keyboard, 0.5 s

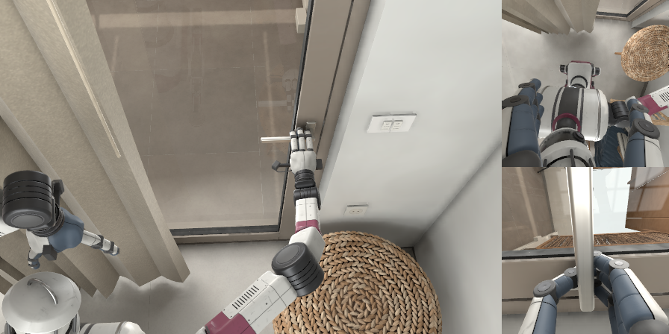R 161 1288 853, -5 0 100, -3 -100 -1, 0, tips 0 -5 142, 23 -4 142, 0 6 146, -23 -5 142. L -342 921 331, 0 100 0, 100 0 4, 126, tips 0 76 145, 23 -74 147, 0 -74 147, -23 -74 147. Camera 2272, 1 87 49, 100 -1 0

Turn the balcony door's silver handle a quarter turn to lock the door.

R> a7 f17 i1 l24 index 0 -3 -1
